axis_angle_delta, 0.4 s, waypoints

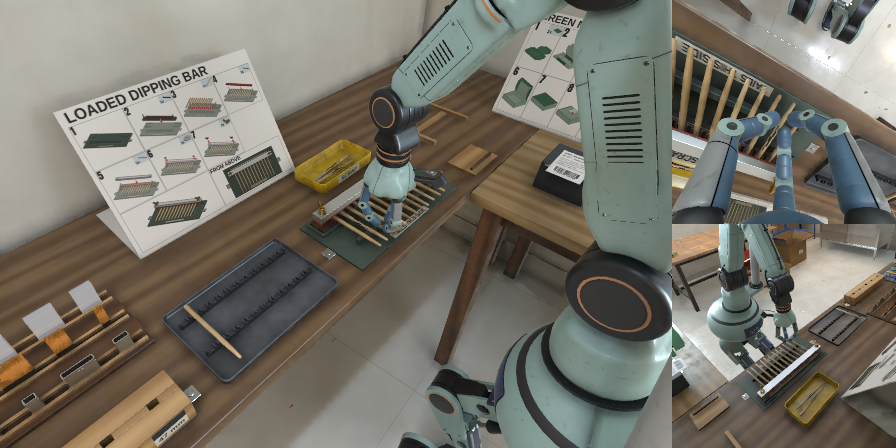R 345 -85 57, 1 -1 -100, 16 99 0, 11, tips 0 -14 147, 11 7 146, -12 7 146. Base. Camera 85 504 634, 39 -62 -68, -84 -55 2

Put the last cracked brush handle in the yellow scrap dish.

position: 0.2 0.9 -2.4; rotation: -0.13 0.04 0.99 0.5; gripper: 1.1; thumb: 0.0 0.0 0.0; index: 0.0 0.0 0.0; middle: 0.0 0.0 0.0
base: 0.0 0.0 0.0
